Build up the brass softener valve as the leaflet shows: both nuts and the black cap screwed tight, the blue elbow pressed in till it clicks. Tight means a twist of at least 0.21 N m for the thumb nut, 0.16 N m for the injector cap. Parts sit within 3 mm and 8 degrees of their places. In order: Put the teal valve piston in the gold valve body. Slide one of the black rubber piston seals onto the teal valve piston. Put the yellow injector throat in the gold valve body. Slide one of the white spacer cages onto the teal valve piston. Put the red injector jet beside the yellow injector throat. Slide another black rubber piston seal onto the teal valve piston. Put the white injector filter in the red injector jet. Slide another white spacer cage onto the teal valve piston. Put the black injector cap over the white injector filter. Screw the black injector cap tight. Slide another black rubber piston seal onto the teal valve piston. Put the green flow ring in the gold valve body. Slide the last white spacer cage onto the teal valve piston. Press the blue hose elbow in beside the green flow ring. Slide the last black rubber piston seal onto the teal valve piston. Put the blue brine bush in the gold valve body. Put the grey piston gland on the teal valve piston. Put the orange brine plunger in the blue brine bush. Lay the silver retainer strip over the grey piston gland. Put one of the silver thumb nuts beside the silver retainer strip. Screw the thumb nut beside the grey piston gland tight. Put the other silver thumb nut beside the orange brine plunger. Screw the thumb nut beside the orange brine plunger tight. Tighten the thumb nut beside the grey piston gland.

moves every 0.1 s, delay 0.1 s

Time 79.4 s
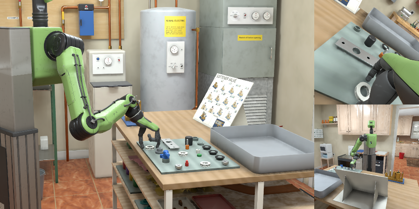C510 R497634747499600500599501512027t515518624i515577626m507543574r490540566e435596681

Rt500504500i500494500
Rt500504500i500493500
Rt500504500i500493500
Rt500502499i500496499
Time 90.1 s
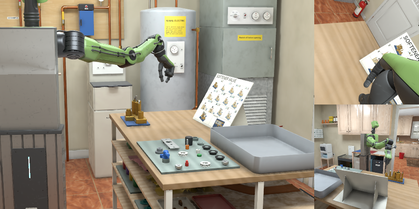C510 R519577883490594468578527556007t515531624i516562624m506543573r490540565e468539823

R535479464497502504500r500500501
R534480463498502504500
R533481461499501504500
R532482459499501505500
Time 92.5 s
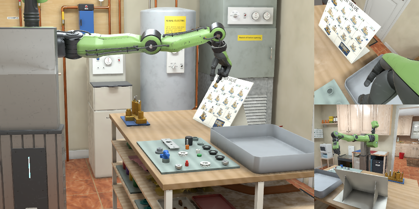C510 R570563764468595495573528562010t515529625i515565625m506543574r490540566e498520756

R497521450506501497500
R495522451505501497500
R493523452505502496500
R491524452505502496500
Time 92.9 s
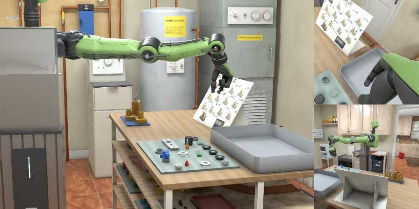C510 R568574741473596505576518563010t515529625i515565625m506543574r490540566e496530741

R489526453504502495500
R487528455503502495500
R485529457503503495500
R483530459502504494500
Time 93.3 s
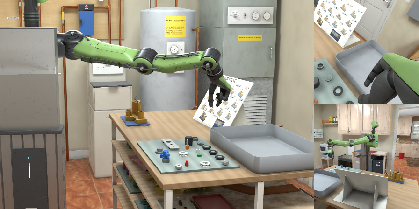C510 R563586722481597512579508561010t515529625i515565625m506543574r490540566e492542733

R481531461501504494500
R479533462500504494500
R477534464499504494500
R475534467498505494500
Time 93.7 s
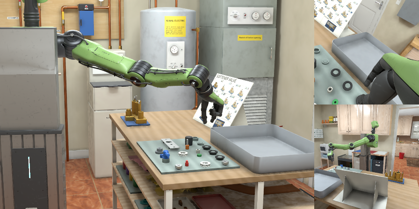C510 R554600705491599514583500556010t515529625i515565625m506543574r490540566e486555729

R473534469497505494500
R471535472496506494500
R470535475495506494500
R470533478494506495500
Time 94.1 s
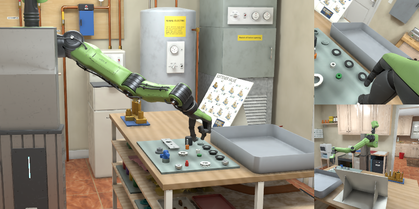C510 R542615693501600509587494549010t515529625i515565625m506543574r490540566e480568731

R474527483494505497500
R480520488496504498500
R489510494497502499500
hold
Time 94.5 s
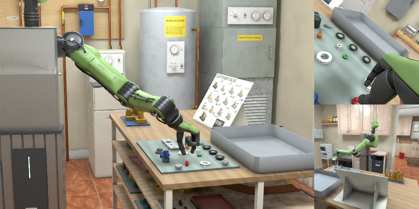C510 R534624688506600503590494544010t515529625i515565625m506543574r490540566e476576735

R500500499
hold
hold
hold
R500507499500504500500
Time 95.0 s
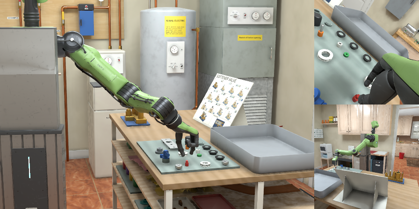C510 R534624688506600502590494544010t515529625i515565625m506543574r490540566e476576735

R500514499500507500500
R500515499500507500500
R500512499500505500500
R500510499500504500500
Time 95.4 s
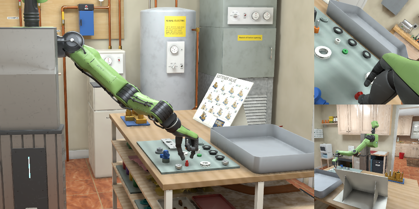C510 R534628687506600502593494537010t515529625i515565625m506543574r490540566e475577736

R500507499500503500500
R500504500500502500500
hold
hold
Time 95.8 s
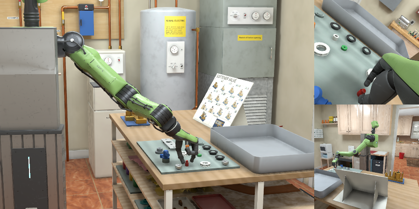C510 R534631687506600502594494533010t515529625i515565625m506543574r490540566e474578737

hold
Rt500506500i501495500
hold
Rt500506500
Rt500506500i500495500
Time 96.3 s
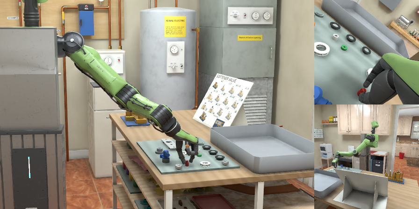C510 R534631687506600502594494533002t515534625i516560625m506543574r490540566e474578737

Rt500505500
Rt500505500i500495500
Rt500504499i500497499
Rt500506497i501494497m500500497r500500497
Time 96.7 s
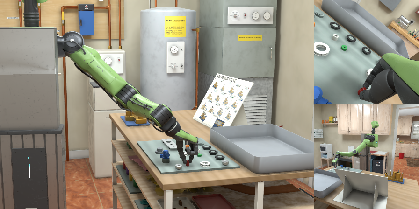C510 R534631687506600502594494533000t515537625i516558626m506543574r490540566e474578737

hold
Rt500509497i501492498m500500497r500500497
Rt501509498m500500497r500500497
Rm500500497
